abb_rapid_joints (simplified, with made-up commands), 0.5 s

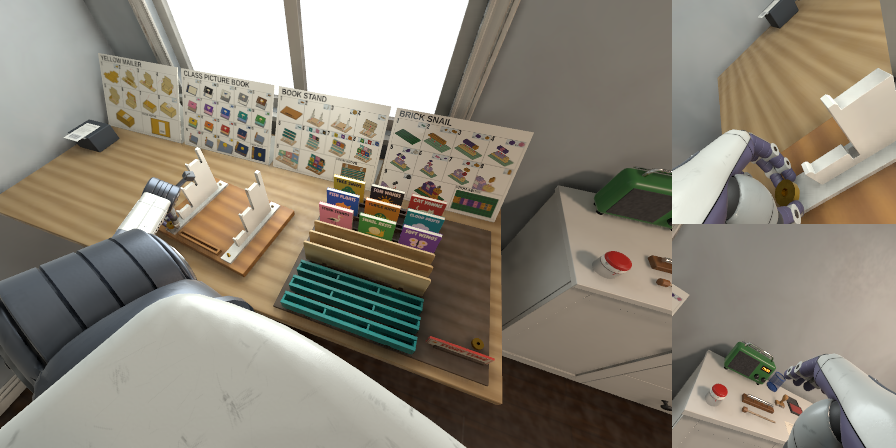R joints -28 64 30 130 36 -43 37, 502 -406 377, 53 0 -85, 85 0 53, 96, tips 15 -12 123, 21 106 124, 4 106 125, -13 107 122, -28 104 102. L joints -18 44 35 65 11 -64 70, 227 794 51, -1 0 -100, 20 -98 0, 20, tips 17 -29 124, 23 -63 125, 6 -64 124, -10 -40 60, -21 -40 55. Torso joints 806. Base. Head 37 52. Camera 110 43 750, 49 36 -79, 60 -80 0
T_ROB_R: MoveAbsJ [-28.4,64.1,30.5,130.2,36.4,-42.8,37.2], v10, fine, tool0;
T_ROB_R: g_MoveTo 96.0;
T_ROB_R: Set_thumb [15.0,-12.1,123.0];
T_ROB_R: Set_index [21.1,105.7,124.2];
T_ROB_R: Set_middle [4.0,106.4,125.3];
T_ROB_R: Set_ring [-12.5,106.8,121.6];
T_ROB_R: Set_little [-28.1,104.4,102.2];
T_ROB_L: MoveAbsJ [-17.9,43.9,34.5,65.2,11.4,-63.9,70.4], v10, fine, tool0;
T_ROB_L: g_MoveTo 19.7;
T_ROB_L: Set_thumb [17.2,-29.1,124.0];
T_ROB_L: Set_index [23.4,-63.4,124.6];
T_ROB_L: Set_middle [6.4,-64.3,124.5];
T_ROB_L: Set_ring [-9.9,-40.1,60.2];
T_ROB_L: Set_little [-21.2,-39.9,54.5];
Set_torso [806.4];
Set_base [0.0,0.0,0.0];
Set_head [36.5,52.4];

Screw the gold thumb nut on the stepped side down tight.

T_ROB_R: MoveAbsJ [-28.2,64.2,30.3,130.4,36.2,-43.0,37.4], v10, fine, tool0;
T_ROB_R: Set_thumb [14.9,-12.0,123.1];
T_ROB_R: Set_index [21.1,105.6,124.2];
T_ROB_R: Set_middle [3.9,106.3,125.3];
T_ROB_R: Set_ring [-12.6,106.7,121.6];
T_ROB_L: MoveAbsJ [-36.5,51.2,33.5,61.7,59.8,-31.8,9.9], v150, fine, tool0;
T_ROB_L: g_MoveTo 4.9;
T_ROB_L: Set_thumb [16.1,-43.9,119.7];
T_ROB_L: Set_index [23.1,-59.5,123.6];
T_ROB_L: Set_middle [6.2,-59.3,122.6];
T_ROB_L: Set_ring [-9.9,-41.1,57.3];
T_ROB_L: Set_little [-21.3,-40.9,51.5];
Set_base [-0.1,0.2,0.0];
